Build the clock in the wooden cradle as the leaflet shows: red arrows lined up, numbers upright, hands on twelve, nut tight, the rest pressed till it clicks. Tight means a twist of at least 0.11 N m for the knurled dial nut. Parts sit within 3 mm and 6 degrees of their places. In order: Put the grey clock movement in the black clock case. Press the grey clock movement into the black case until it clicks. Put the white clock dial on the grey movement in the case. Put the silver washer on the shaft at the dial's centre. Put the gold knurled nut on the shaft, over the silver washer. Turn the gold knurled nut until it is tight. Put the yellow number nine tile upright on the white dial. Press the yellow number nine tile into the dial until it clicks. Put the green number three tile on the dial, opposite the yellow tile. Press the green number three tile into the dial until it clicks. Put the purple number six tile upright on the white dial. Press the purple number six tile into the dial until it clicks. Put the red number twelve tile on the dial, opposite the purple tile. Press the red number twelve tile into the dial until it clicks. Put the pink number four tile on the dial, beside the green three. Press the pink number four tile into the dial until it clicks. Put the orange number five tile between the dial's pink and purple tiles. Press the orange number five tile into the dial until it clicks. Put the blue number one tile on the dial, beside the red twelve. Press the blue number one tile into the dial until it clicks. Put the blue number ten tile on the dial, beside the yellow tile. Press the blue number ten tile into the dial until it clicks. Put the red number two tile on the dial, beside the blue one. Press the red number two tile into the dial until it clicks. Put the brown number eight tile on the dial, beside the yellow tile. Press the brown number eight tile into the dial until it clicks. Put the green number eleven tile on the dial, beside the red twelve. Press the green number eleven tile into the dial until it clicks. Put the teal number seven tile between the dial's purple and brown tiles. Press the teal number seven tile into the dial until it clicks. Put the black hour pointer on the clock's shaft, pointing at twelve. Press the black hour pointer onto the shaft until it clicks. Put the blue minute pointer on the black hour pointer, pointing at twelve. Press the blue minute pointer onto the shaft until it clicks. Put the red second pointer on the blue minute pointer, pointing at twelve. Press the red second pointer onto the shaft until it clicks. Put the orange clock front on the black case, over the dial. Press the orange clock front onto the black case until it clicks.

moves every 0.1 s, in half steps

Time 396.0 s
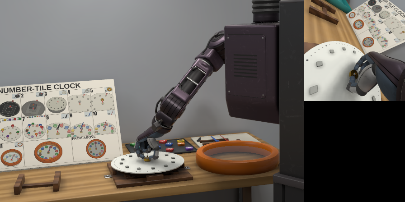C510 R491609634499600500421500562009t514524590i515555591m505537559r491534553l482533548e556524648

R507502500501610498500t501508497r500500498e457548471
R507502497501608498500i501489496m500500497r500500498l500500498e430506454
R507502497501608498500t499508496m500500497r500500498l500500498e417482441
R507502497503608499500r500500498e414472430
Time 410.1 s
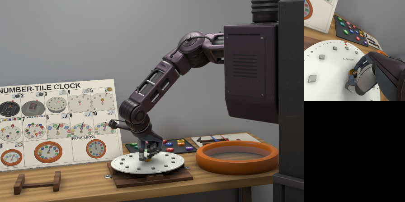C510 R492609634500600500554500584009t518524590i514554592m505537554r492534549l482533544e530524626

hold
hold
Rt496511496i503487493r499501499l500501499
hold
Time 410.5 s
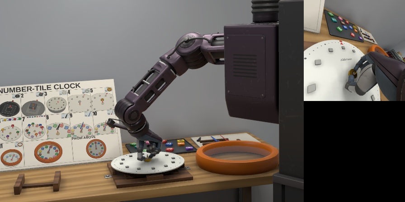C510 R492609634500600500562500579009t518524590i514554592m505538553r492535548l482534543e529524625

R501500498500494500500t498505498i501493497
R501502498500484500500t501500500i499500500r501499501l500499501
R502502501500458500500t501497500i499502500e518496523
R502502501500424500500t500495501i498504500
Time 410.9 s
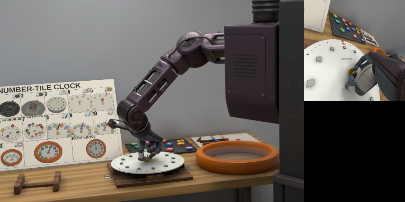C510 R492609634501600500551500586010t518524590i515555593m505538553r492535548l482534543e530523626

R499500502499400502500t500495500
R497498501501390503500t499498500i499504499m500500501e553490559
R498500499499390502500t498500500i500502499m500499504r499500502l500500502e574516575
R498500499499390502500m500500505r499501504l500499503
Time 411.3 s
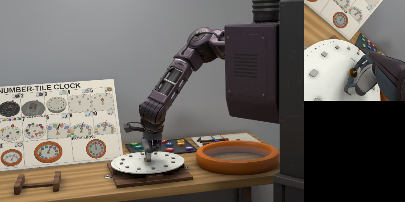C510 R492609634500600500490500599017t517519590i514559592m505538553r492534548l482534544e541522638

R498500499500390500500t498500500m500500505r499500504
R498498499500392500500m500500505l501498503
R498498499499392502500t499500500i500499500m500499504r500500502
R497498501499392502500m500499503r500500502l501499502
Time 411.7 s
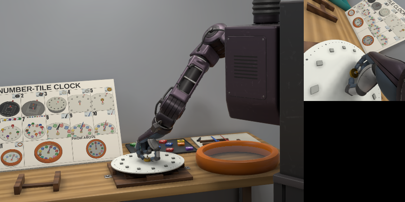C510 R492610634501600500423501564016t515519590i514560592m505537560r491534553l482532547e552519646

R497498501499392502500e560510533
R498500499500392500500r500500501e530502516
R497500501501410503500r500500501l500501501
R494496501500442504500
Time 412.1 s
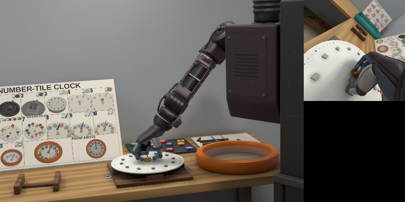C510 R491610634500600500401500486015t515519590i514559592m505536562r492534555l482532549e557517649

R496496500499466502500r500499501
R500498500500474500500e488492493
R501500498501476498500
R503500499501476498500e502506501
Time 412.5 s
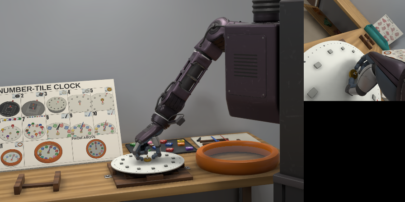C510 R491609634500600500406500465015t515520590i514559592m505536562r492534556l482533550e554514647

R499500497500476500500
R499500497500482500500
R499500497500490500500
R499498497
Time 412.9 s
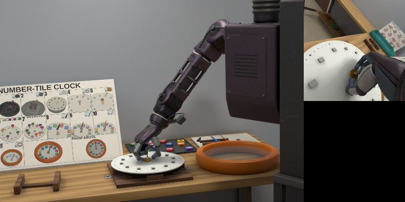C510 R491609634500600500412500453015t515520590i514559592m505536562r492533556l482533550e554516647

hold
hold
R499500497500512500500t500505500i501495500
R499500497500528500500
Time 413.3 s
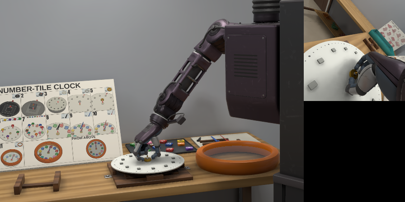C510 R491609634500600500409500458012t515522590i514556592m505536562r492533556l482533550e554516647

R501500498500560500500i501495500
R501498498500588500500t500501500i500501500
R500498500502604501500t500502499i500496498r500500499e510508506
R498500499502608501500t501506497i501491496m500500498r500500498l500500498e516548512
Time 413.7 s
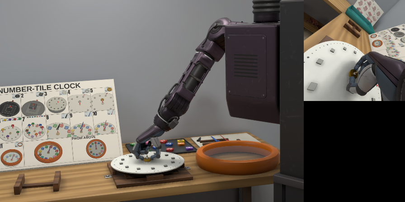C510 R491609635499600499400499509010t514523590i515555592m505536562r492533555l482533550e555515648

R501502498501608498500t501507497m500500497r500500497e522582514
R504502498499608497500t501509497i502490496l501500498e504586500
R504502498499608497500i502489495m500500497r500500498l501501498e468558480
R502502497501608498500t500510497i502488495m500500497r500500498e442532464
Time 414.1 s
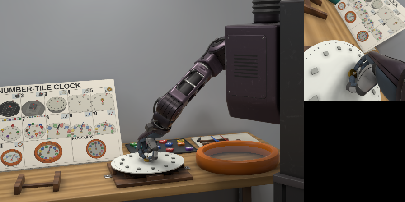C510 R491609635500600499442501582009t515524590i515555592m505536558r492533552l483533547e555529648

R503502495501608498500t500510496i502487494r500500498l500500498e428508453
R503504495500608500500t500511496m500500497r500500498l500500498e417486441
R502504497503608499500e411470428
R502502497503608499500m500500498r500500498l500501498e417470422
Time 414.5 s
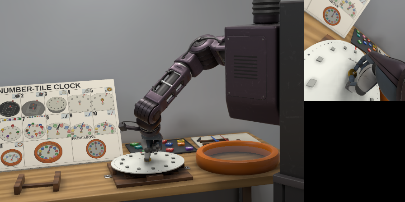C510 R492609635500600499506501600009t517524590i514555592m505536555r492533550l482533545e540527637

R500502496503600499500e434476425
R499502497502588501500t498510496m500501498r500501498e451488436
R499502497499554502500
hold
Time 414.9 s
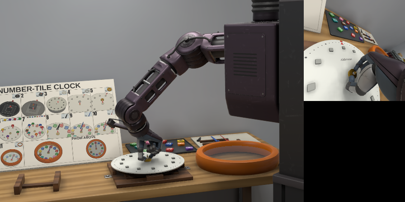C510 R492609634500600500562500579009t516524590i514554592m505537553r492534548l482534543e529524625

hold
R501502498502500501500
hold
hold
R499502497500498500500
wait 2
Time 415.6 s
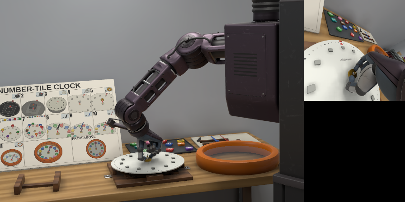C510 R492609634500600500562500578009t516524590i514554592m505537553r492534548l482534543e529524624

R501502498500488500500t498506498i501493497
R501502498500472500500t499500500i500499500e509496513
R503504499500440500500t500498500i500502500e527500536
R501504498500410500500t499495501i499505500
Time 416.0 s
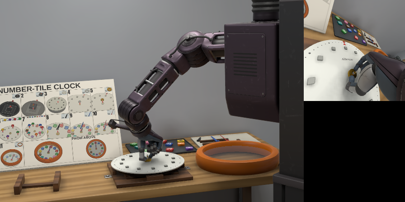C510 R492609634500600500552500586010t516523590i514554592m505537553r492534548l482534543e531523628

R497500501499392502500
R497496501499390502500t500497500e558494562
R499498497499390502500t499500500m500499504r500500502l500500502
R498500499499392502500m500499506r500501504l500499503
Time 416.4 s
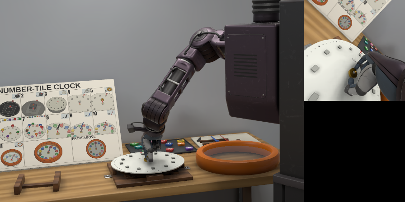C510 R492609635500600500471500596017t515519591i514559592m505537554r492534548l482534544e542521639

R497500498500392500500t499501500i500500499m500499507r500500504l500499502
R497498498500392500500m500500505l500499504
R498498499499390502500m500500503r500500502
R500498500499390502500m500501502r500500502l500500503e587534550
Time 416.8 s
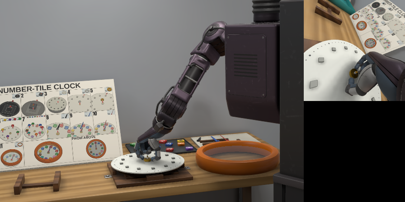C510 R491609634501600500412501548015t515520591i514559591m505536561r492534552l482533548e553517647

R499500497499392502500e573538539
R497500501498398503500r500500502
R494496501501428503500l501500501
R493494500501462503500
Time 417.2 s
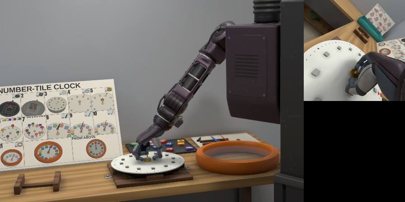C510 R491610635500600500402500482016t515520591i514559591m505537562r492534555l482533550e557517649

R497496498499478502500r500499501
R501498498500480500500e490492494
R501500498501480498500
R501502498501480498500
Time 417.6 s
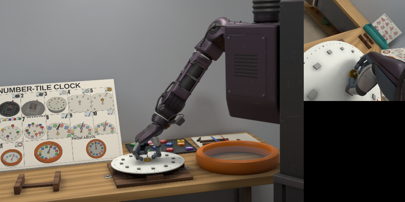C510 R491609634499600500406499467016t515520591i514559591m505537562r492534556l482533550e554515647

R501500498500480500500
R499498497500482500500
R499498497500482500500e502506501
hold
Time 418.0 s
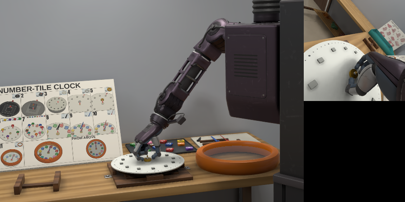C510 R491609634500600500411500454016t515520591i514559591m505537562r492533556l482533550e554516647

hold
hold
R499500497500510500500t500505500i501495500
R499500497500526500500
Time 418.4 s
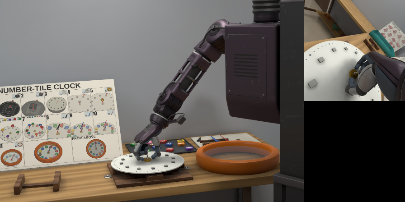C510 R491609634500600500411500454015t515520591i514559591m505537562r492533556l482533550e554516647

R501500498500560500500i501495500
R501500498500590500500t499500500i500499500
R501498498500606500500t500502498i500496498r500500499l500500499e508508505
R499500497503608499500t501507497i501492496m500500497r500500497l500500498e519546514
